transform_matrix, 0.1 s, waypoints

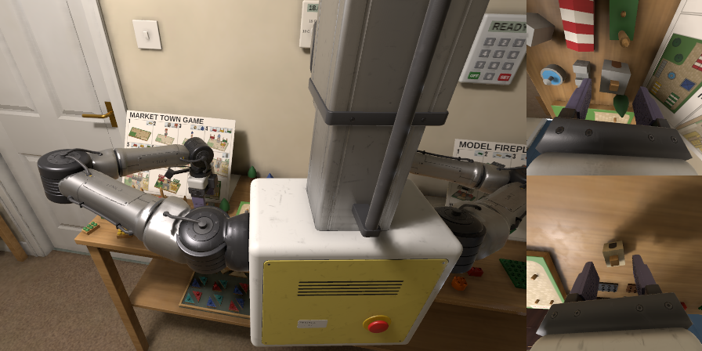R 380 -268 65, 0 0 -100, 10 -100 0, 54. L 399 311 77, 0 0 -100, 97 -23 0, 66. Base. Camera -351 141 676, 83 -3 -56, -2 -100 1
right matrix: 0.995 0.098 -0.001 0.380 0.098 -0.995 0.003 -0.268 -0.001 -0.003 -1.000 0.065; gripper: 0.054
left matrix: 0.235 0.972 0.002 0.399 0.972 -0.235 -0.002 0.311 -0.002 0.002 -1.000 0.077; gripper: 0.066
base: 0.000 0.000 0.000

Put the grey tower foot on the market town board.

right matrix: 0.994 0.112 -0.003 0.379 0.112 -0.994 -0.004 -0.268 -0.003 0.004 -1.000 0.066
left matrix: 0.236 0.972 0.002 0.397 0.972 -0.236 -0.002 0.311 -0.002 0.003 -1.000 0.069
